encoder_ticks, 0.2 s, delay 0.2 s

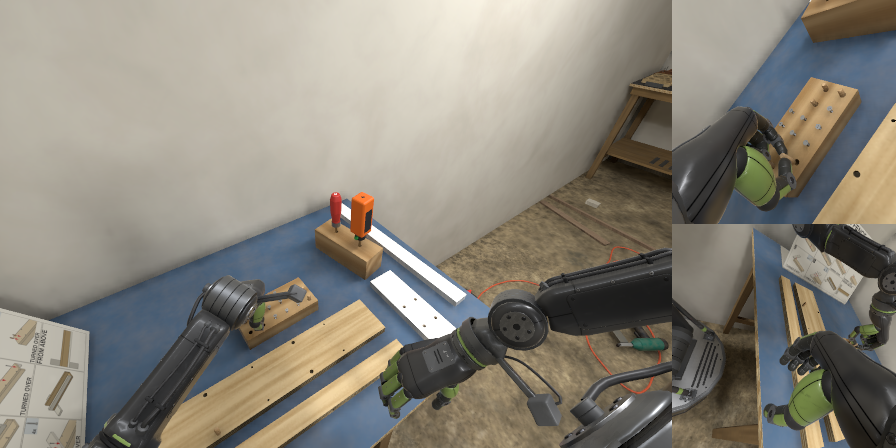R joints 4 101 -47 138 101 -20 -50, 228 -253 901, -1 5 -100, 34 94 4, 55, tips 15 12 124, 21 82 125, 4 81 125, -12 82 122, -27 84 109. L joints 42 -1 -54 78 11 -75 39, 533 -79 859, 0 -1 -100, -96 28 0, 0, tips 17 -35 106, 19 -54 108, 7 -45 63, -10 -42 56, -22 -42 51. Torso joints 467. Base. Camera 99 -42 1447, 69 -35 -63, -45 -89 0
2091,3201,1514,3619,3198,1819,1481,55,15,12,124,21,82,125,4,81,125,-12,82,122,-27,84,109,2531,2039,1432,2938,2176,1197,2494,0,17,-35,106,19,-54,108,7,-45,63,-10,-42,56,-22,-42,51,467,0,0,2048

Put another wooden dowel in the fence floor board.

2091,3201,1514,3619,3197,1819,1482,55,15,11,124,21,82,125,4,82,125,-12,82,122,-28,84,109,2553,2046,1446,3022,2221,1124,2450,0,18,-40,104,19,-49,106,7,-45,63,-10,-42,56,-22,-42,51,467,0,0,2048
